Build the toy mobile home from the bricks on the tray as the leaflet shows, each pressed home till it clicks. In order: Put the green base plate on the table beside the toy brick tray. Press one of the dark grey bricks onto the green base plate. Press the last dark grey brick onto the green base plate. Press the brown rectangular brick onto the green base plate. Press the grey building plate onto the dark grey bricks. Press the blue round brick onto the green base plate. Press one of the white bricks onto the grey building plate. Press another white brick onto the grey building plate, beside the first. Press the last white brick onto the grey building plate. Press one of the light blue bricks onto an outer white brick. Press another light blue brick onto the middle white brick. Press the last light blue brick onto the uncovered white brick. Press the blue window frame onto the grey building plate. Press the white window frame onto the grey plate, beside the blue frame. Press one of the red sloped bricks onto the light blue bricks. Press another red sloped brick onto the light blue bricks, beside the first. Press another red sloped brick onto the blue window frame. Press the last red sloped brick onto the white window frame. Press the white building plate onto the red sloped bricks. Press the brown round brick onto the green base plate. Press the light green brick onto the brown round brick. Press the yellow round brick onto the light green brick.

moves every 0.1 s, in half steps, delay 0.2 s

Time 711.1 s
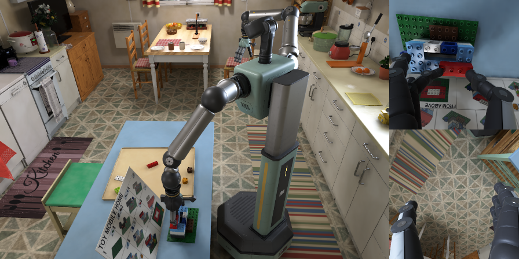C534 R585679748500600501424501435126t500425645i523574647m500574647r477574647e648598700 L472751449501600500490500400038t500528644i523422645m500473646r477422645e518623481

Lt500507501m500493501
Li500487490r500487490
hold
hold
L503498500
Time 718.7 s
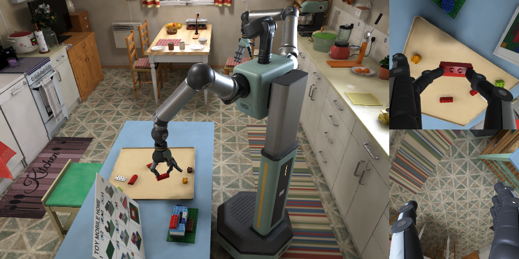C534 R586680748500600501424500435126t500425645i523574647m500574647r477574647e648598700 L457737505498600498414497450037t500529645i523415643m500474646r477422645e507606495

L566500432499432498500e538508480
L541500414500432497500
L518502404502434499500
L506504401500436500500
L501508408499452498500
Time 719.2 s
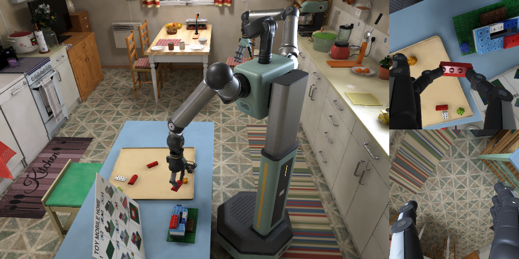C534 R586680748500600501424500435126t500425645i523574647m500574647r477574647e648598701 L475737488500600498462498407037t500529645i523415643m500474646r477423645e524604490

L499516424499480498500
L499522444t500492498m500512496
L500526472t500495499m500507498
L503522488t500497499i500495497m500505498r500497499
Li500494496r500496498
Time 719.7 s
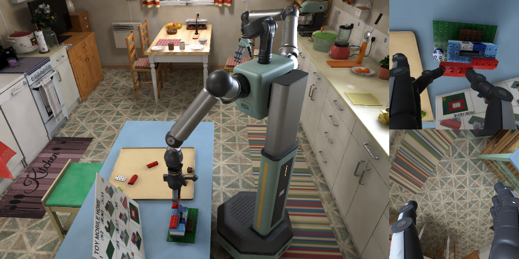C534 R586680748500600501424500435126t500425645i523574647m500574647r477574647e648598701 L474741467501600498489498401037t500529645i523415643m500474646r477423645e524610486

Li500494496r500495498
L504500502i500495497m500505499r500496498
hold
hold
L500506497501500502500
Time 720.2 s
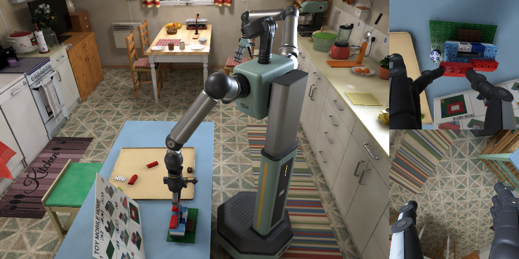C534 R586680748500600501424500435126t500425645i523574647m500574647r477574647e648598701 L474743467501600497489497401038t500529644i523410639m500474646r477417643e522612485

L499512496503498500500
L500520497
L502526499
L502522496
L503514495
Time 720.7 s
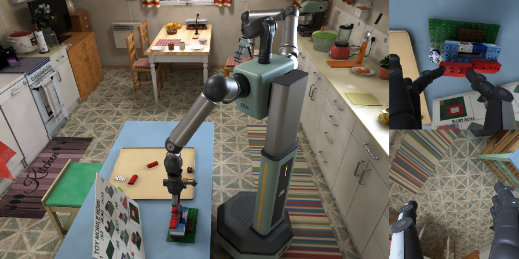C534 R586680748500600501424500435126t500425645i523574647m500574647r477574647e648598701 L473747466501600499490499401038t500529644i523408638m500474646r477417642e521614484

L503510498
L504512499
hold
hold
Lt500495499i500501500m500507498
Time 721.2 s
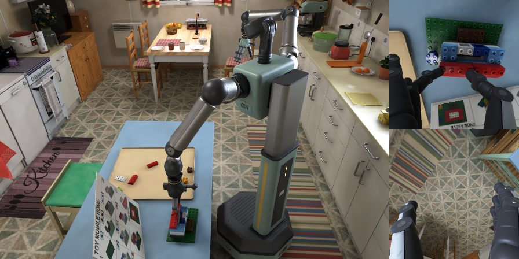C534 R586680748500600501424500435126t500425645i523574647m500574647r477574647e648598701 L473750466501600499490499401038t500529644i523408638m500474646r477417642e519617483

L502502499m500506499
L502504499t500494499i500502501m500509498r500502501
L502510499t500493499i500506504m500511498r500503502
L502516499t500492498i500507504m500512497r500504502
L500520500t500491498m500514496
L494524502t500490498i500504502m500515496r500503501
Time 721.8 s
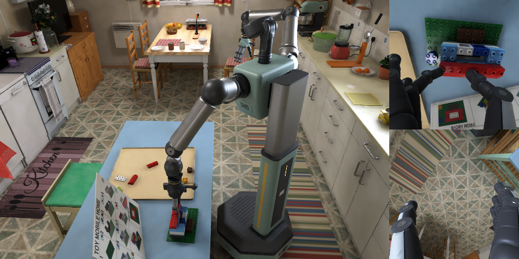C534 R586680748500600501424500435126t500425645i523574647m500574647r477574647e648598701 L474751466501600499490499401038t500529644i523411639m500474646r477418643e519618483

L492528503i500504502
L492532506i500504502
hold
L495530504
Li500502501m500514498
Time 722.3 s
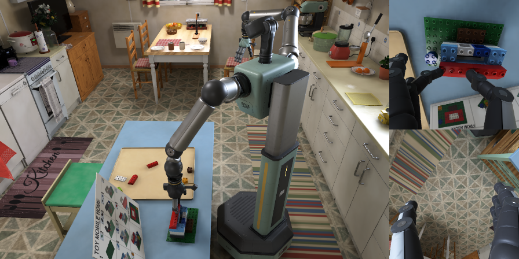C534 R586680749500600500424500435126t500425645i523574647m500574647r477574647e648598701 L473752466501600498490498401038t500530644i523419644m500474644r477422645e517619483

hold
L495528504
L500512500
L503498498t500490498
L503496498t500493499i500494497m500509499r500494497
L506496501t500501500i500484490m500500501r500483491
